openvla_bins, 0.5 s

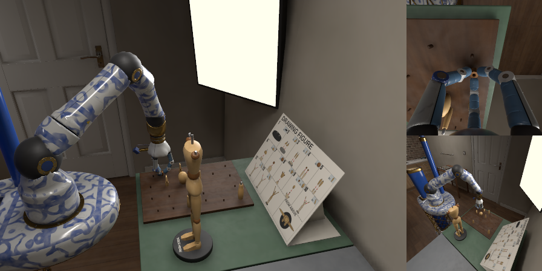R -177 149 1364, 2 87 49, 30 -47 83, 14, tips 0 -15 146, 13 7 146, -13 8 146. Base. Camera 828, -2 -87 -49

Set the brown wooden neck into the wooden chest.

128 132 130 128 128 128 0 128 135 125 119 123 123 136 123 123 128 128 128
